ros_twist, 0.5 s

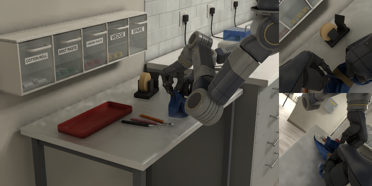R 418 -26 872, 5 43 -90, 12 89 44, 0, tips 21 45 80, 17 48 125, 6 43 74, -10 40 66, -22 38 60. L 460 40 929, 0 0 -100, -100 9 0, 0, tips 17 -40 123, 24 -53 125, 4 -43 124, -10 -43 56, -22 -42 51. Base. Camera -152 1496 1443, 44 -84 -31, -89 -46 -1

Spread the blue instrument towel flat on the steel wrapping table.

right_twist: {linear: {x: 0.000, y: 0.000, z: 0.000}, angular: {x: 0.00, y: 0.00, z: 0.00}}
right_gripper: {position: 0.000}
right_thumb: {thumb_x: 0.000, thumb_y: 0.000, thumb_z: 0.000}
right_index: {index_x: 0.000, index_y: 0.000, index_z: 0.000}
right_middle: {middle_x: 0.000, middle_y: 0.000, middle_z: 0.000}
right_ring: {ring_x: 0.000, ring_y: 0.000, ring_z: 0.000}
right_little: {little_x: 0.000, little_y: 0.000, little_z: 0.000}
left_twist: {linear: {x: 0.004, y: 0.011, z: 0.009}, angular: {x: 0.00, y: 0.00, z: 0.00}}
left_gripper: {position: 0.000}
left_thumb: {thumb_x: 0.000, thumb_y: 0.000, thumb_z: 0.000}
left_index: {index_x: 0.000, index_y: 0.000, index_z: 0.000}
left_middle: {middle_x: 0.000, middle_y: 0.000, middle_z: 0.000}
left_ring: {ring_x: 0.000, ring_y: 0.000, ring_z: 0.000}
left_little: {little_x: 0.000, little_y: 0.000, little_z: 0.000}
cmd_vel: {linear: {x: 0.000, y: 0.000}, angular: {z: 0.000}}
